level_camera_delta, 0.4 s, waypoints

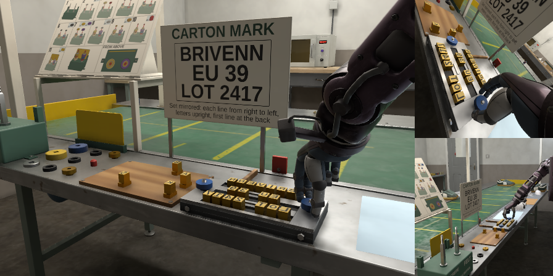R 149 212 451, 0 100 0, -2 0 100, 33, tips 13 16 104, 20 62 105, 6 62 106, -8 34 55, -18 33 50. Base. Camera 242, 0 24 97, 100 1 0

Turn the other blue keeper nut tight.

R501500501501495500496t500504500i500496500m500496500r500500499l501501499 B500500500
